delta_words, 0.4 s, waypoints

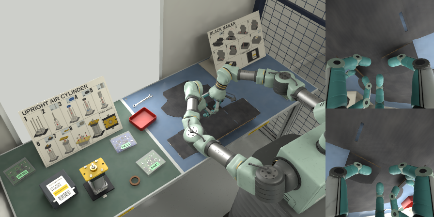R 284 1293 1157, -23 96 -16, -79 -28 -54, 43, tips 0 -29 132, 27 15 133, -26 15 132. L 218 1290 1111, 23 96 16, -79 28 -54, 43, tips 0 28 132, 26 -15 132, -26 -15 132. Base. Camera 1318, 1 75 67, 100 -2 0

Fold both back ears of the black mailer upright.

R right 5 up 10 away 5 tipright 1 open 1t500499501i500500500m500500500 L left 5 up 10 near 5 tipnear 1 tipleft 1 open 1t500502501i500500500m500500500 B500500500
